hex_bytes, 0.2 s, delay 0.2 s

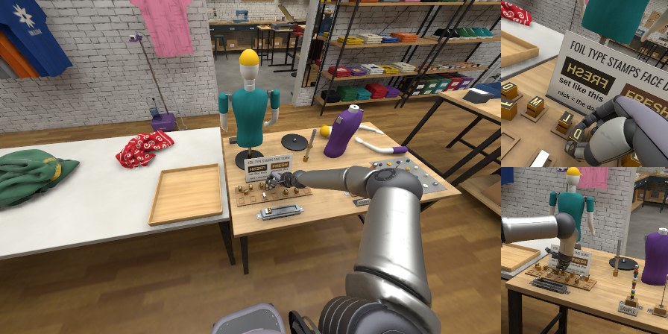R 79 629 488, -48 88 -6, -12 0 99, 10, tips 13 23 105, 13 54 106, 5 37 62, -9 34 55. Camera 662, 0 72 70, 100 0 0

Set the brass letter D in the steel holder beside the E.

800800800800800800FFF8198A27B981E75F7C58018007DB8007FB7DC
